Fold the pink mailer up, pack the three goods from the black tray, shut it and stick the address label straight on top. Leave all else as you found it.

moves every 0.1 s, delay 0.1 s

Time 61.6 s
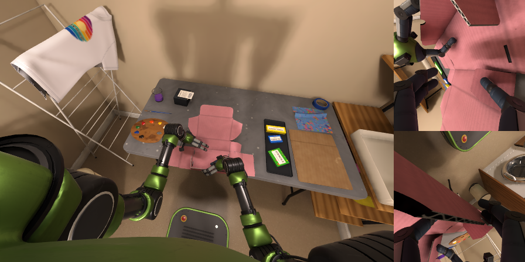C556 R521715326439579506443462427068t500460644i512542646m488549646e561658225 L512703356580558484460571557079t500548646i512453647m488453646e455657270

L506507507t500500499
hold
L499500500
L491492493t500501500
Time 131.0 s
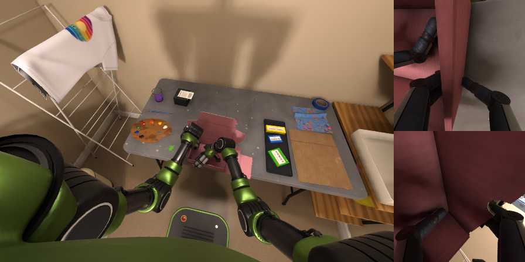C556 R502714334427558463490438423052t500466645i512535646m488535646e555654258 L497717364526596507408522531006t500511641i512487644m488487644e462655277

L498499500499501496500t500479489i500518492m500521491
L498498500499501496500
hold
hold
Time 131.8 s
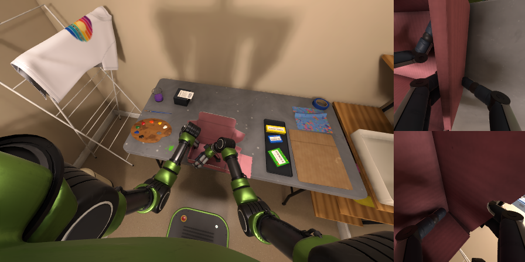C556 R502714334427558463490438423052t500466645i512535646m488535646e555654258 L497717364529595506409526532006t500511641i512487644m488488645e461655276

L500504499503497511500
L501505499503498511500
L501506499503498511500
hold
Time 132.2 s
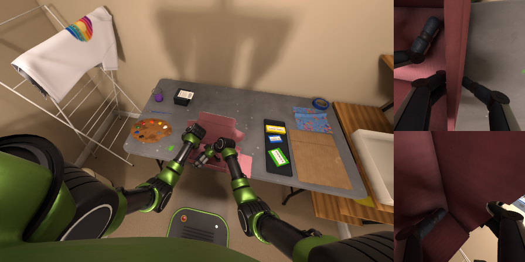C556 R502714334427558463490438422052t500466645i512535646m488535646e555654258 L497717364518598510406514530005t500511642i512489644m488489644e463654278

L500507500
hold
Lt500477487i500516492m500519490
hold
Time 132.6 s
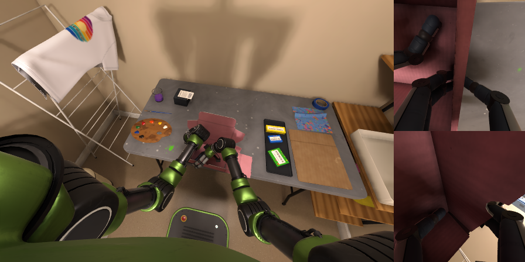C556 R502714334427558463490438422052t500466645i512535646m488535646e555654258 L497717364511599512405507529004t500511642i512490643m488490644e465654279

hold
L498504500499501498500
L497502500498501495500
L497501501497501494500
L497500501498500494500
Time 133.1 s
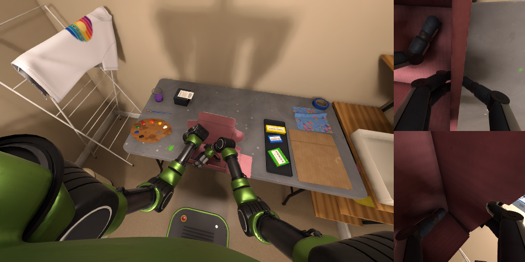C556 R502714334427558463490438422052t500466645i512535646m488535646e555654258 L497717364515598511405511530005t500511642i512489643m488490644e464654278

hold
hold
L500502500500500503500
L500503500501499507500
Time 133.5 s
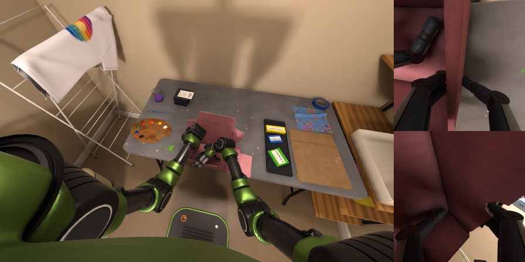C556 R502714334427558463490438422052t500466645i512535646m488535646e555654258 L496717364518598510406515529005t500511642i512489644m488489644e463654277

L501505499502499509500
L501506499503499509500
L500506499502499507500
hold
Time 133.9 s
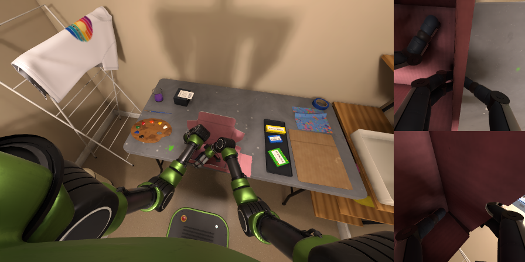C556 R502714334427558463490438422052t500466645i512535646m488535646e555654258 L497717364509599513404505529004t500511642i512489643m488490643e465654278

hold
hold
R500506496t500462496i500504500m500504500 L499505500499499500500i500516494m500518492
R500501493t500454492i500512500m500512500 L499505500497499500500
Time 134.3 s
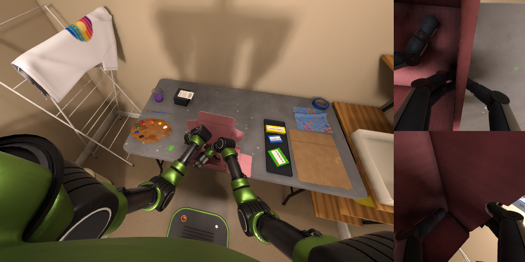C556 R502714334427558463490438422053t500466645i512535646m488535646e555654258 L496717364506599513404502528004t500511642i512490643m488490643e466654279

R499496490 L499505500496499501500
R500492489499502498500t500458493 L499505501494499501500
R504488492502506499500i500504500m500504500 L499504501494500501500
R505484495506512500500 L499504501494500501500
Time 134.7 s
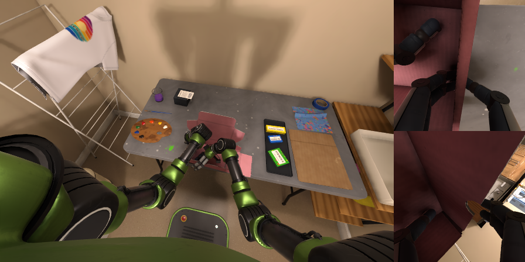C556 R501710331427558464489438422086t500443644i512546646m488546646e555655255 L497717364506599509404503527004t500511642i512490643m488490643e467653280

R491479498510519502500t500483495 L499504500496500501500
R475473499513524503500t500499500
R469469498513527503500t500522506
R474469496511530505500t500527506
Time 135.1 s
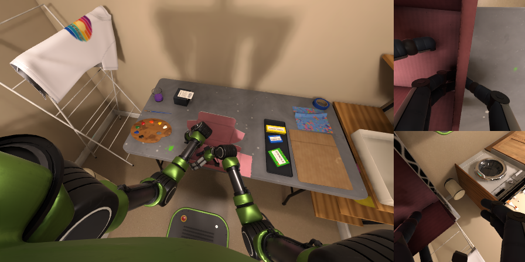C556 R497703330421560487473447419106t500424640i512547647m488547646e557657241 L496717363505600505404504527004t500511642i512490644m488490643e467652281

R478474496508530509500t500522504
R480481497506528512500t500512501
R484489499504519511500
hold
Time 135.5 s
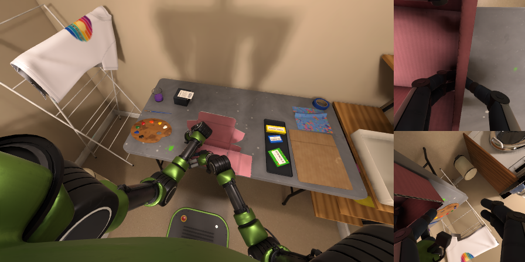C556 R490695330417552520451451428081t500450645i512547647m488547646e561658228 L497717364505600505404504527004t500511642i512490644m488490643e468652282

hold
R500500500500501501500
hold
R500500499
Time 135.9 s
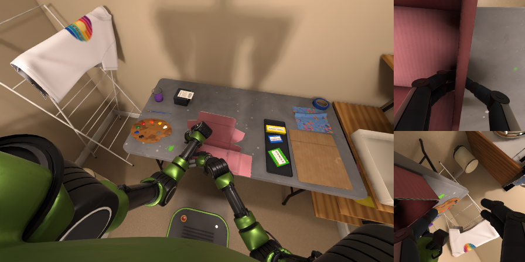C556 R488694331416549525449450430079t500451645i512547647m488547646e562658226 L497717364505600505404504527004t500511642i512490644m488490643e468652282

hold
R498500501
R494499503
R492500504
R493502503
